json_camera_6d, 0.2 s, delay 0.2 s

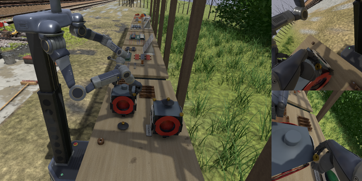R -13 24 1252, -5 87 49, 69 -32 65, 31, tips 15 24 124, 23 70 125, 7 70 125, -10 40 64, -22 39 58. L -162 -62 1390, -5 87 48, 25 -46 85, 17, tips 16 -31 124, 24 -63 125, 5 -63 125, -10 -42 56, -22 -42 51. Base. Camera 841, 5 -87 -48
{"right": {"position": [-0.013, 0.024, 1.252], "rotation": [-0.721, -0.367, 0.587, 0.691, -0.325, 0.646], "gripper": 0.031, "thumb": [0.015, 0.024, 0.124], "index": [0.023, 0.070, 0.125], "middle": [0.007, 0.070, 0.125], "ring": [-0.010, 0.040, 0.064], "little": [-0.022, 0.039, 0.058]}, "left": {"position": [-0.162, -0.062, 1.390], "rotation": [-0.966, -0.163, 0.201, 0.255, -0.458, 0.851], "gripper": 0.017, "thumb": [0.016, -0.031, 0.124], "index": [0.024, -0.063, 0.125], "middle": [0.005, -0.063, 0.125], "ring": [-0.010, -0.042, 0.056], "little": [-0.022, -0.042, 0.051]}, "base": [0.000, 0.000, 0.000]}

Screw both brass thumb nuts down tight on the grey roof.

{"right": {"position": [-0.011, 0.025, 1.251], "rotation": [-0.998, -0.010, -0.064, -0.051, -0.488, 0.872], "gripper": 0.031, "thumb": [0.016, 0.025, 0.124], "index": [0.024, 0.070, 0.126], "middle": [0.007, 0.069, 0.125], "ring": [-0.010, 0.040, 0.066], "little": [-0.022, 0.040, 0.059]}, "left": {"position": [-0.161, -0.061, 1.390], "rotation": [-0.416, -0.458, 0.786, 0.908, -0.163, 0.386], "gripper": 0.003, "thumb": [0.015, -0.047, 0.119], "index": [0.022, -0.054, 0.123], "middle": [0.006, -0.054, 0.122], "ring": [-0.010, -0.043, 0.056], "little": [-0.022, -0.042, 0.051]}, "base": [0.000, 0.000, 0.000]}
